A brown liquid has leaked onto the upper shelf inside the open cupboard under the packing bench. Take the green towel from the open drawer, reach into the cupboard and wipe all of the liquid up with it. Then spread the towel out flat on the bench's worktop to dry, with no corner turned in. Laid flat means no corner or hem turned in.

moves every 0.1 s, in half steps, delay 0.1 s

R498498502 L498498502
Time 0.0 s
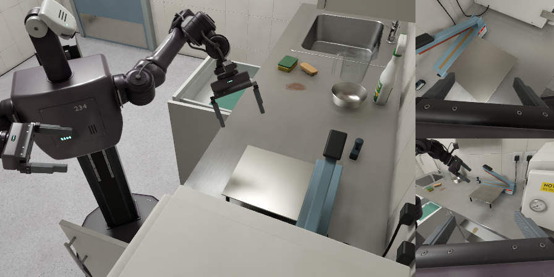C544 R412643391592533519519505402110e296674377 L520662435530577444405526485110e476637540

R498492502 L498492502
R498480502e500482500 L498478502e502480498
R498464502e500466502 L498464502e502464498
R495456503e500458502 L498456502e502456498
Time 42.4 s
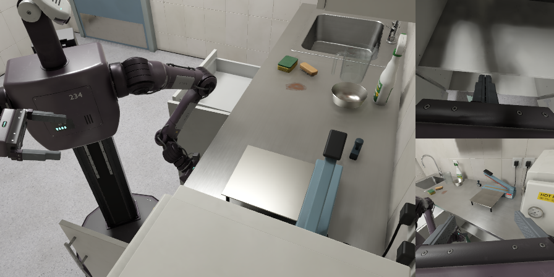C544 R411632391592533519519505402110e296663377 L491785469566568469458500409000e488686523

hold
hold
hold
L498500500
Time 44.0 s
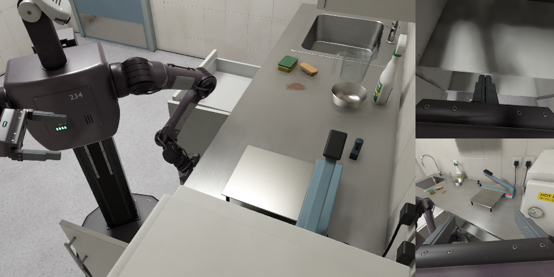C544 R411632391592533519519505402110e296663377 L491786468566568469457500410000e487686523

L542554477
L542554477498500500500
L542552477498500498500
L540552478
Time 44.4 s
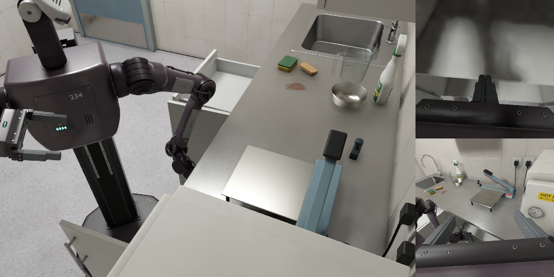C544 R412632391592534519518505402110e296663377 L501798463567567468457500410000e486691520

L540552478
L542550477500500500500
L545546475498500498500
L549540474498500498500
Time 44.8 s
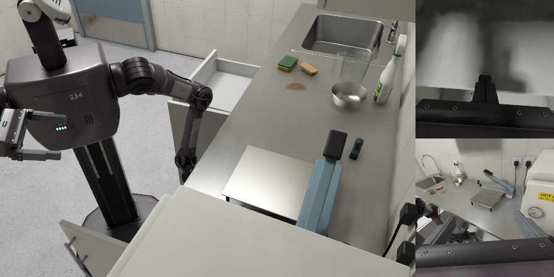C544 R412632391592534519518505402110e296663377 L512811457568566468458500409000e482700515

L554528471499500496500
L560516471497500493500
L560508469497500495500
L565500467497500495500
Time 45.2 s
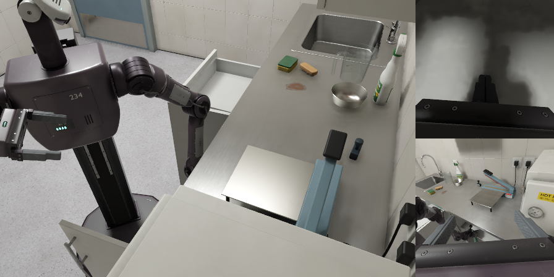C544 R412632391592533519518505402110e296663377 L524816451570563467458500409000e481704510

L565498466497500493500
L563498467497500493500
L565496467497500493500
L565496467497500493500
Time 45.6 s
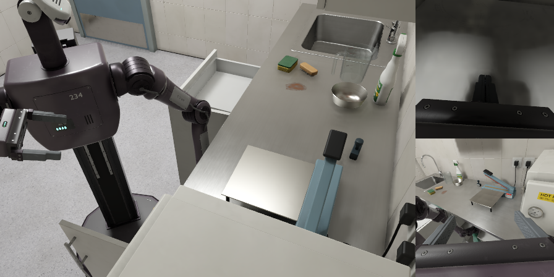C544 R412632391592533519518505402110e296663377 L538816443573559466458500409000e481707503

L565496467497500495500
L561498475497500495500
L551498503497500495500
L538496533
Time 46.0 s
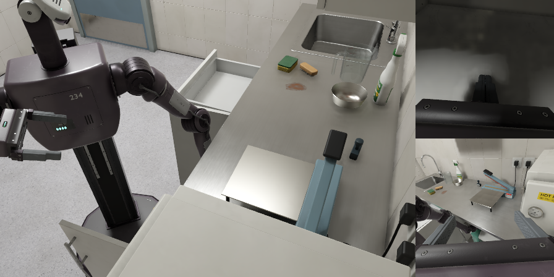C544 R412632391592534519518505402110e296663377 L553816438575555465457500410000e480710492

L512496540500500500500
L486498526
L463498492502500502500
L449498464
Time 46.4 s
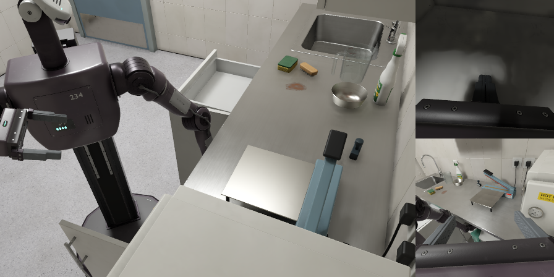C544 R412632391592534519519505402110e296663377 L553816444575556465457500409000e481709495

L442498466502500502500
L440500486501500504500
L442498513503500505500
L441500534503500505500
